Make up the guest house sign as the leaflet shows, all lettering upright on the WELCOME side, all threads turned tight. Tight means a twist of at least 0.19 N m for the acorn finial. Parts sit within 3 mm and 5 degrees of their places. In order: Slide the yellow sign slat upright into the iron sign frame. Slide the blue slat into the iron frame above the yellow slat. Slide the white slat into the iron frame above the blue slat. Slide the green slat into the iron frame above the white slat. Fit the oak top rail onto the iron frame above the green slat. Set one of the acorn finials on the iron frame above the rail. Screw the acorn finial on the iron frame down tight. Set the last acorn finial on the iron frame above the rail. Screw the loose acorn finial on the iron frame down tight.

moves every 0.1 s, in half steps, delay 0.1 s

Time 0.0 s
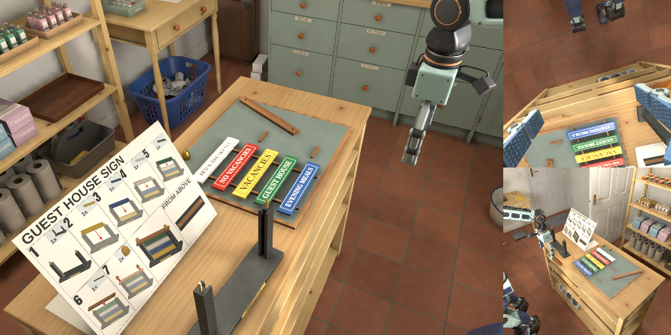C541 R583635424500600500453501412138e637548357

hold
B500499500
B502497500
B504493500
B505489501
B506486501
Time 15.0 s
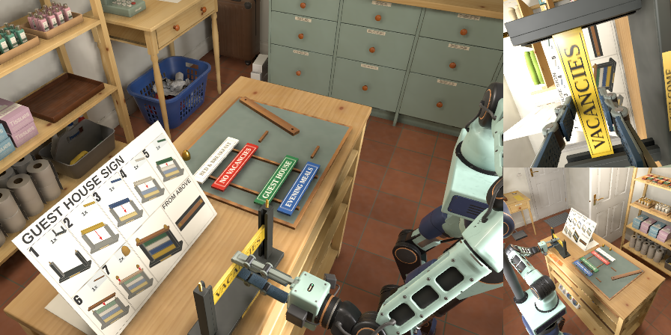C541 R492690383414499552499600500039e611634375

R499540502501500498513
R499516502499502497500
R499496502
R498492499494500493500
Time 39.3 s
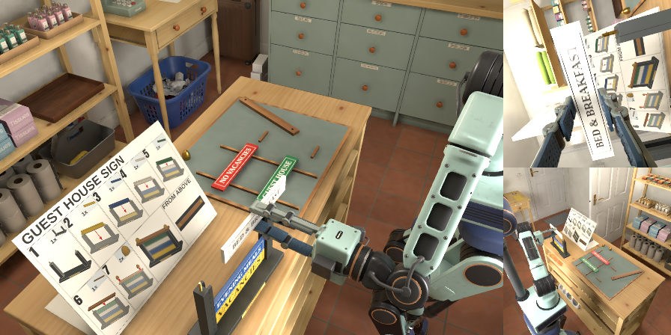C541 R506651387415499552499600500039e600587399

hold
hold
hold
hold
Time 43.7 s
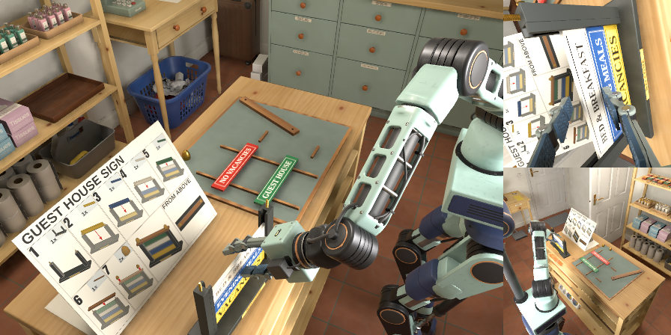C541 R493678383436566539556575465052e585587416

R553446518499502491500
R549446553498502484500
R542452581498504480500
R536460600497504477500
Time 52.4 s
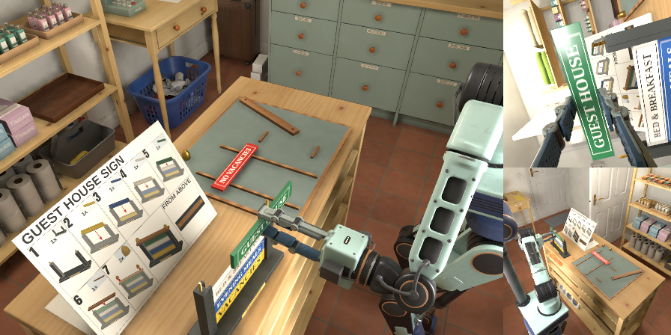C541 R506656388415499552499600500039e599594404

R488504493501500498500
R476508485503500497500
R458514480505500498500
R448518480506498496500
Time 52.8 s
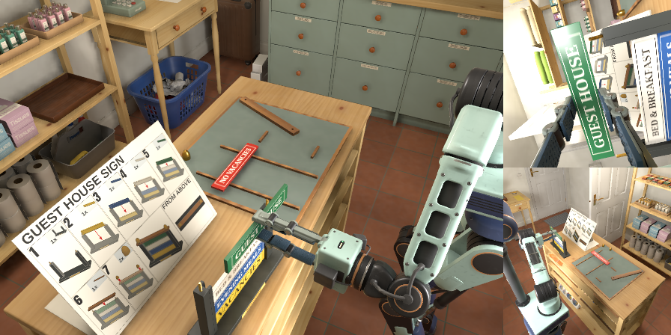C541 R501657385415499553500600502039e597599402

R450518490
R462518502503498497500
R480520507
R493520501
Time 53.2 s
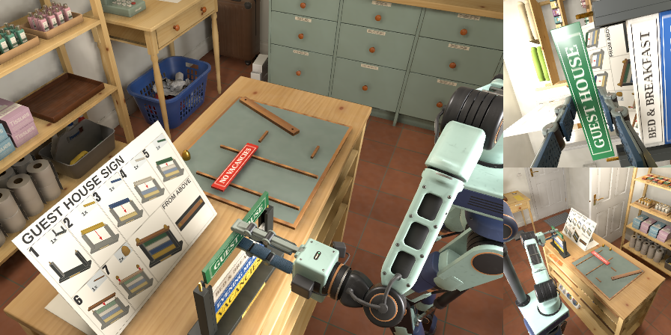C541 R493662384415499552502600505039e593606402

R499514497
R498508495
R497508497497500503500
R501512498494500504500
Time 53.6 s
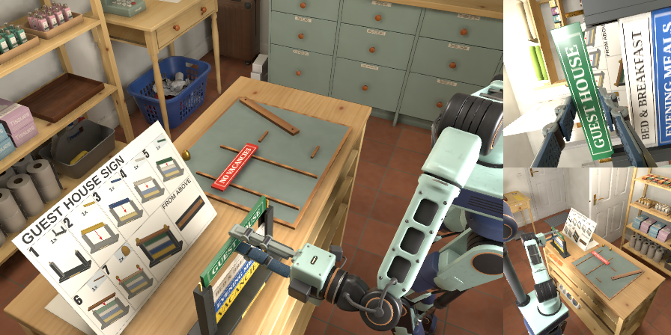C541 R492664384415499552501600504039e593608401

R500516500494500504500
R500518500495500502500
R500518500
R500514500497500501513
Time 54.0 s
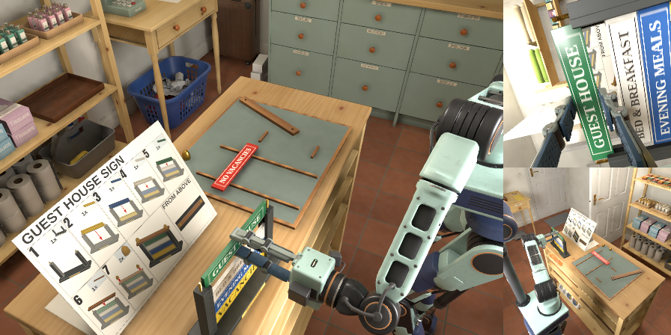C541 R492668384415499552499600500039e592610400

R500504500
R499494502
R499492502499500493500
R497496503493500486500
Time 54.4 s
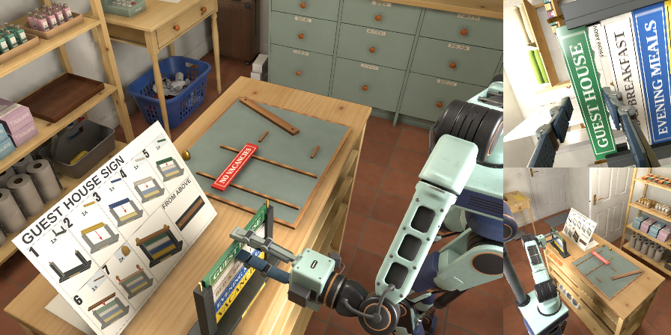C541 R492668384415501552501600499052e592609401

R497498503485500479500
R496498505482500471500
R494498504481500468500e486450544
R495500502481500468500
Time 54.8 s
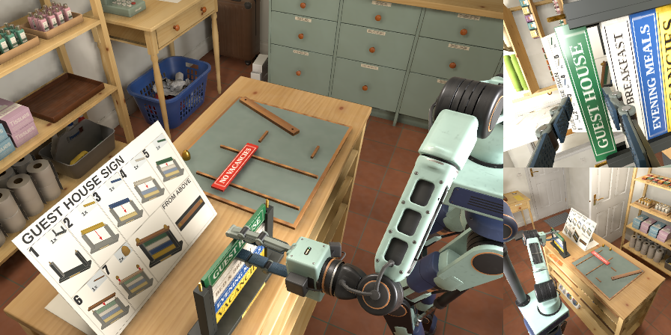C541 R491667385417524551520597487052e590600408

R495502502481500468500
R497502503479500467500
R497504501478500469500
R497506501480500470500
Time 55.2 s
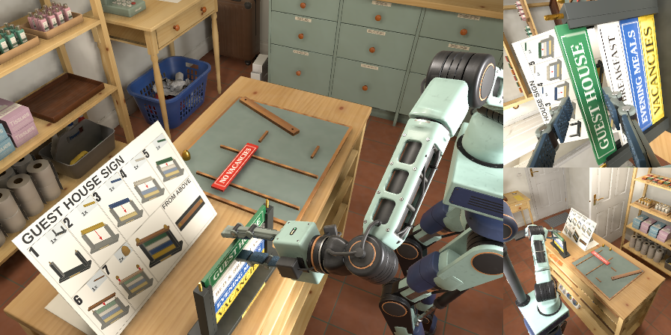C541 R490668385426550545542587473052e588592417

R501510498484500471500
R502512496484500476500
R502508496490500487500
hold
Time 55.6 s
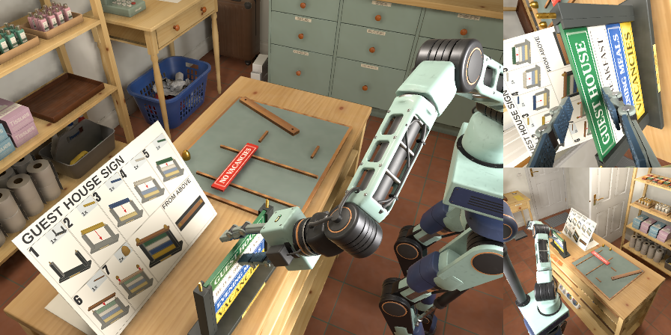C541 R490670385436566539556575465052e585591422

hold
R500500500500500500500
R502498501
R511490494
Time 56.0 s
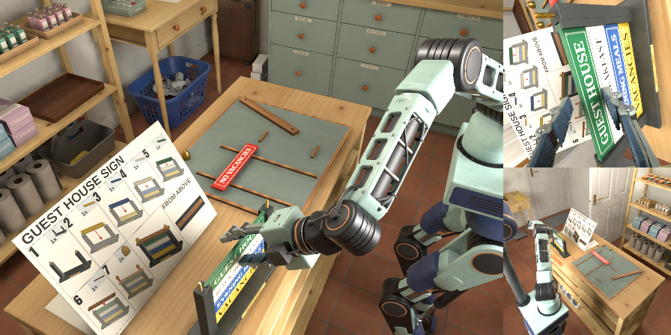C541 R491670385436566539556575465052e585591422

R523476492
R536456502499504497500
R541444521497508497500
R529446555493514495500
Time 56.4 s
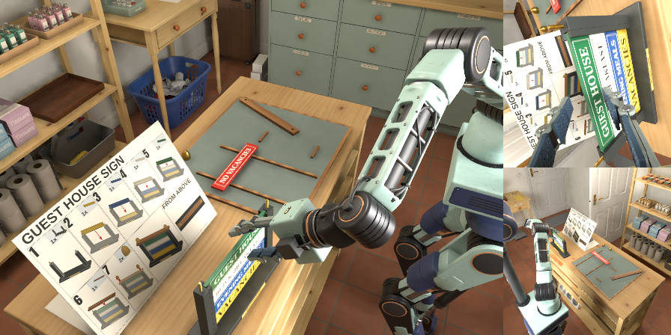C541 R497662386437567540556574463052e589584425

R515454589493518495500
R508462605492520492500e512454566
R510464606492520492500e513458566
R512466605492520494500e518460560
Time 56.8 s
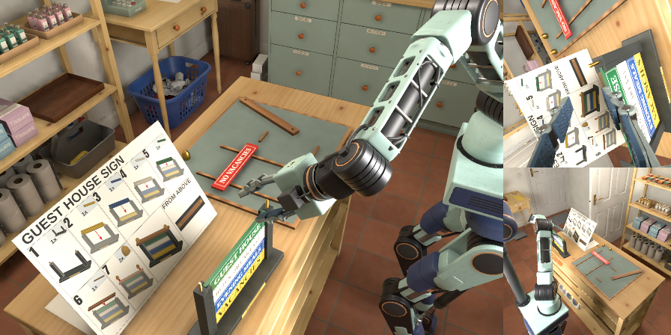C541 R500653406446572543553569451052e593573438

R514468606492522494500e522462555
R519472605492522494500e523466553
R521474604492522494497
R524478603492524494500
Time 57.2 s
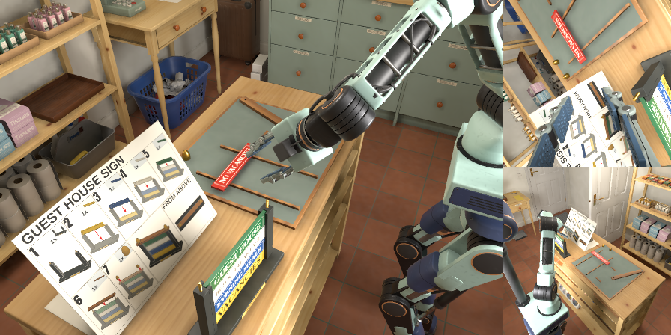C541 R504646429455577546547564439051e599564451

R526482604492524494500
R529488606490526494500
R531492606490526494500
R534498605489526495500
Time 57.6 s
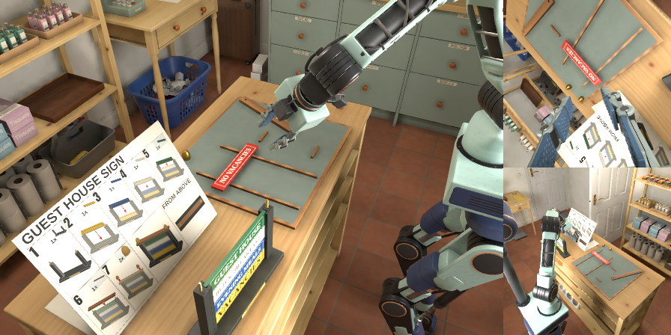C541 R510643452467582547537557426049e606559460

R535504603489526495500
R537508602489528495500
R535512602489528495500
R536518600486528496500
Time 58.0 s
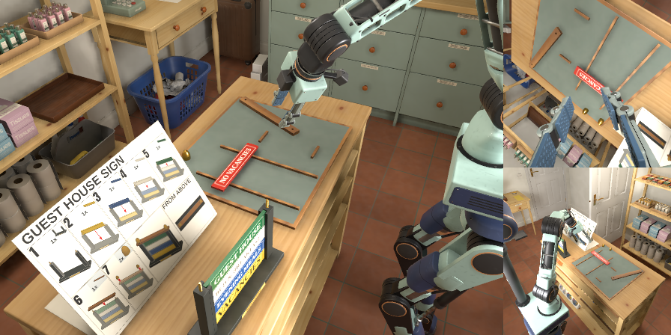C541 R518645474479587545522549416049e612556466

R536522600486528496500
R535526602488530497500
R534530601487530499497
R534532599487528499500
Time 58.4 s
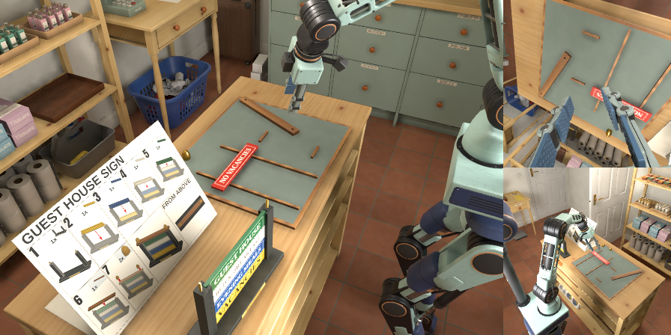C541 R525651496489591539504539408048e614555473

R534532601487528499500
R531532597487528499500
R531534597487530501500
R530532599488530502500
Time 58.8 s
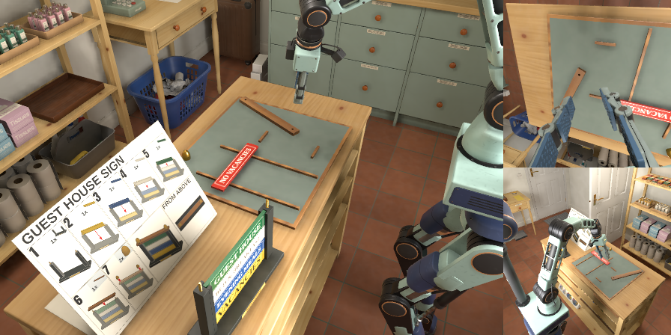C541 R532658518497595531483530406046e613557480

R532532600488528502500
R530532599488526502500
R532534600488526502500e492522560
R533532598488526502500
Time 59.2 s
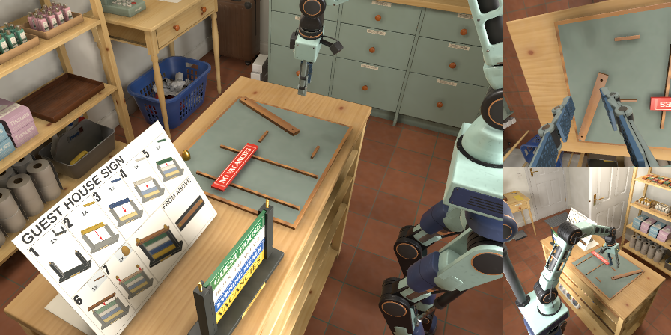C541 R539665540502598522464521409046e611561492

R535530597490526504500
R535530597490526504500
R537532598490526504500
R540532597490524502500
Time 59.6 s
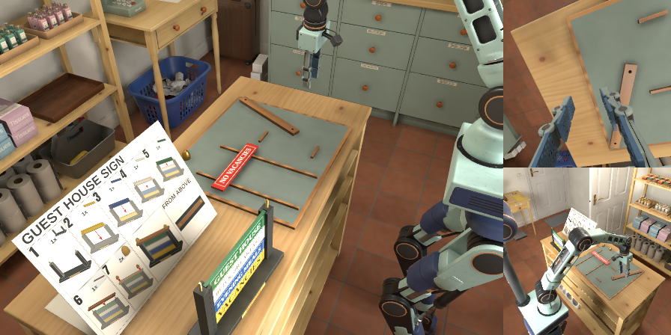C541 R547672561503599512446512416046e610568505

R543532594492524503500
R546530593491524505500
R546530591491524505500
R545528584492522503500
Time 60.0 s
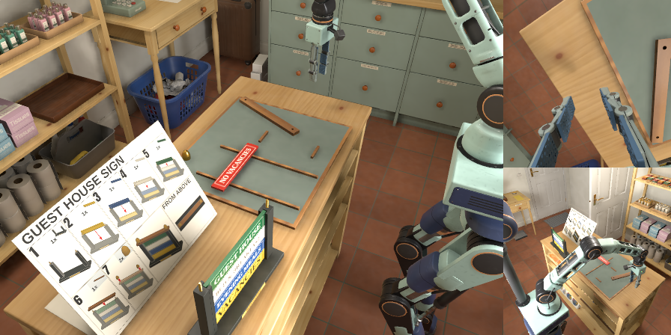C541 R556679581502600504432505427046e611577518

R541526573494518504500
R530518552497512503500
R519510532497508501500
R509504515499504502500
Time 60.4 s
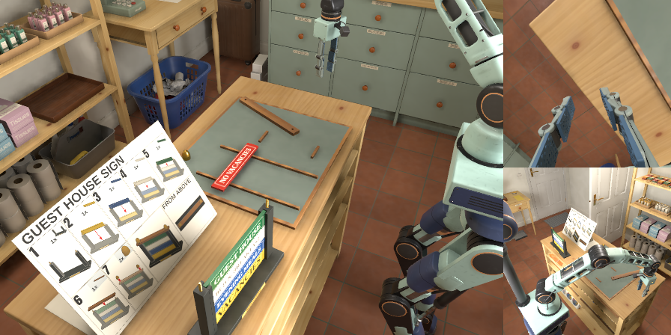C541 R563683593501600500425500434046e612584527

hold
hold
hold
hold
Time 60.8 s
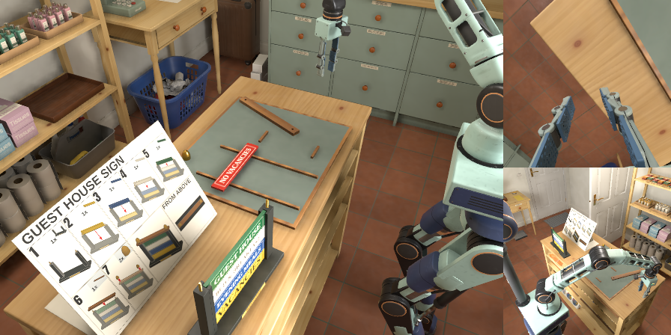C541 R564683594500600500424500435046e613584527

hold
B501501500
B502505500
B504510500
R498500499 B507515500
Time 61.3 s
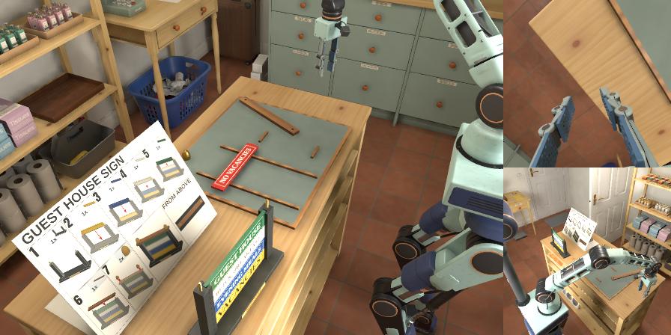C541 R562683593500600500424500435046e611584526

B510520500
B512524500
B513528500
B514531500
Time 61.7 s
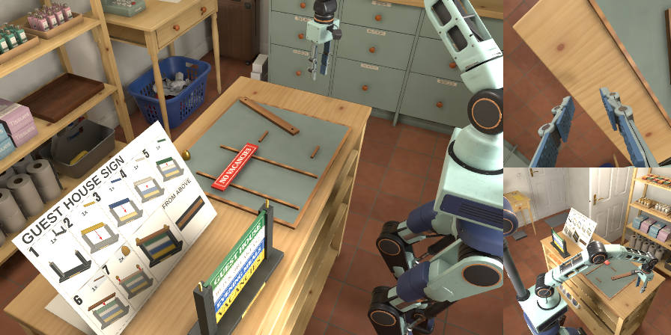C541 R553683586500600500424500435046e602584519

B516534500
B517535500
B517537500
B517537500
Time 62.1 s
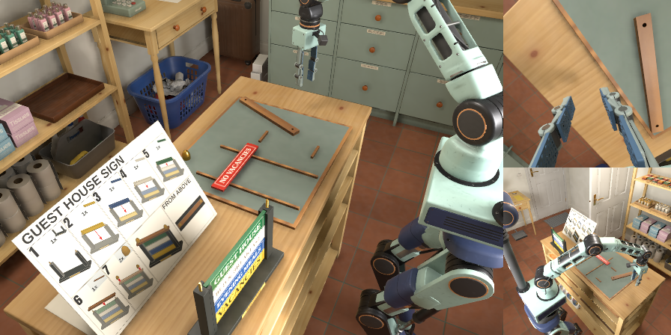C541 R540683575500600500424500435046e589584508

B517537500
B517535499
B516534499
B515531500
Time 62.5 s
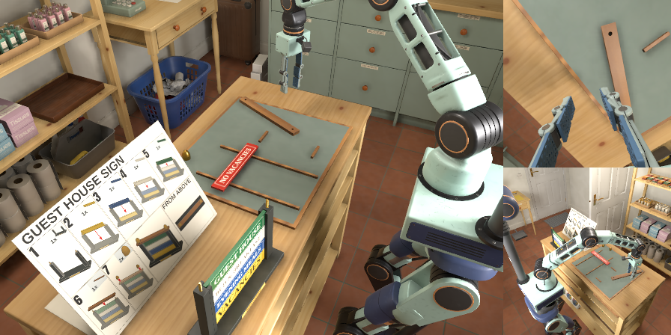C541 R527683564500600500424500435046e576584498

B513528500
B511524500
B509520500
B507515500
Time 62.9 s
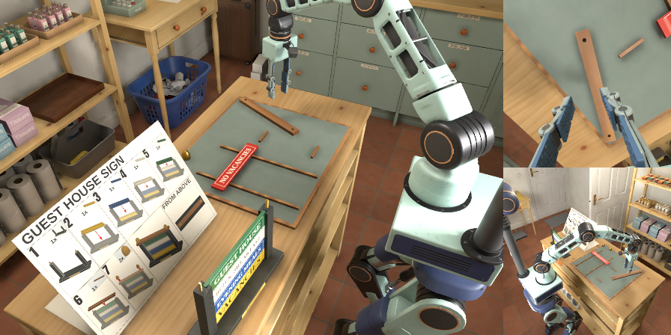C541 R518683557500600500424500435046e567584490

B505510500
B503505500
hold
hold
